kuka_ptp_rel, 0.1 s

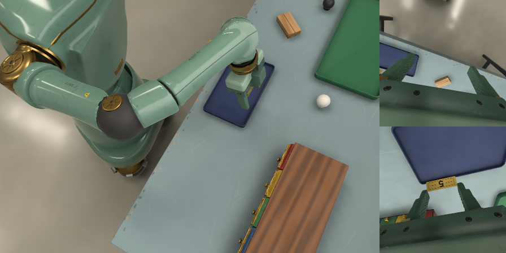R joints 123 15 -98 79 -119 102 -140, 632 -56 82, 22 -4 -98, 14 99 -1, 59. L joints 153 46 -105 112 164 -118 103, 456 204 207, 0 0 -100, 0 100 0, 110. Torso joints 155. Base. Camera 700 -479 844, -22 34 -91, 93 36 -9

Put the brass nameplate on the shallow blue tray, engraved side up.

R: PTP_REL {A1 -1.52, A2 -2.46, A3 -0.09, A4 -2.94, A5 1.36, A6 0.39, A7 -0.73}
R: GRIP(54.3)
